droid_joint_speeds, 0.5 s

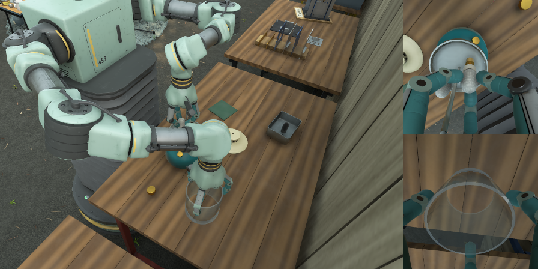R joints 99 30 -113 79 -105 87 -138, 582 -206 124, 0 0 -100, 93 -37 0, 104, tips 0 -61 147, 51 29 147, -52 29 147. L joints 95 7 -89 103 -120 110 -41, 409 -51 199, 0 0 -100, -22 -98 0, 21, tips 0 17 146, 18 -10 146, -16 -10 146. Torso joints 336. Base. Camera 708 -573 790, -26 63 -73, 88 46 7

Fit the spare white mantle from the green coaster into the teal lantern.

[0.00, 0.00, 0.00, 0.00, 0.00, 0.00, 0.00, 0.38, 0.000, 0.000, 0.000, 0.000, 0.000, 0.000, 0.000, 0.000, 0.000, -0.02, 0.00, -0.03, 0.01, -0.01, -0.04, 0.03, 0.96, 0.000, 0.000, 0.000, 0.000, 0.000, 0.000, 0.000, 0.000, 0.000, -0.003, 0.000, 0.000, 0.000]
